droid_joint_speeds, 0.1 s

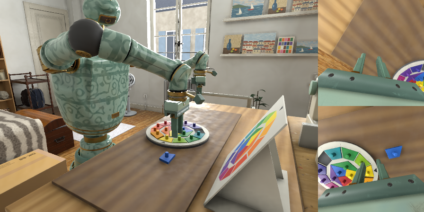R joints 114 24 -118 89 126 -80 83, 548 -130 874, 1 0 -100, -3 -100 0, 32. L joints 71 54 -53 104 125 -133 -64, 499 311 907, 0 -1 -100, 40 -92 0, 32. Torso joints 253. Base. Camera 782 -724 1143, -44 86 -26, 89 46 -1

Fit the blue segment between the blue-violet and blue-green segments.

[-0.02, 0.58, -0.04, 0.17, -0.15, -0.03, -0.35, 0.71, 0.00, 0.00, 0.00, -0.01, 0.00, 0.00, -0.01, 0.71, 0.000, 0.000, 0.000, 0.00]
